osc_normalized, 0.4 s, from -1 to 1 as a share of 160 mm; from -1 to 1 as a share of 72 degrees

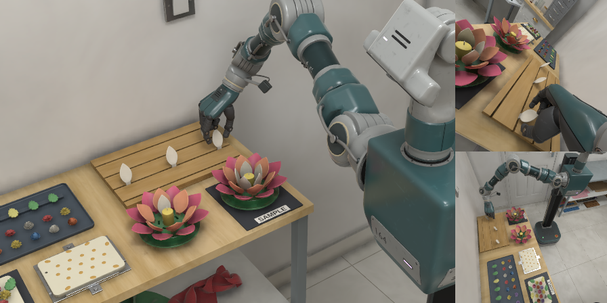R 129 -715 51, 4 -5 -100, 99 16 3, 22, tips 15 21 124, 15 72 125, 7 43 74, -10 41 66, -21 39 59. Base. Camera 659 681 1035, -30 -76 -57, -91 40 -5

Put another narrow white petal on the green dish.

[0.000, 0.000, 0.000, 0.000, 0.000, 0.000, 0.73, 0.005, 0.053, -0.005, 0.007, -0.044, -0.006, 0.000, -0.001, -0.024, 0.001, -0.001, -0.020, -0.002, 0.000, -0.012, 0.000, 0.000, 0.000]
